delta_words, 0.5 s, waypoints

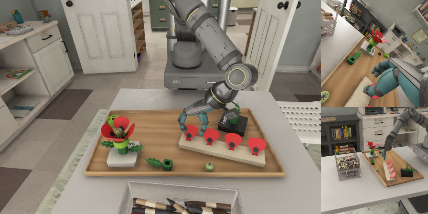R 80 417 439, -3 100 -6, -95 0 32, 37, tips 13 14 105, 18 64 106, 3 64 105. Base. Camera 518, -3 59 81, 100 5 0

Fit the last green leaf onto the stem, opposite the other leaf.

R left 85 down 43 near 64 tipaway 4 ccw 5 tipright 1 open 1t500500500i500500500m500500500 B500500500
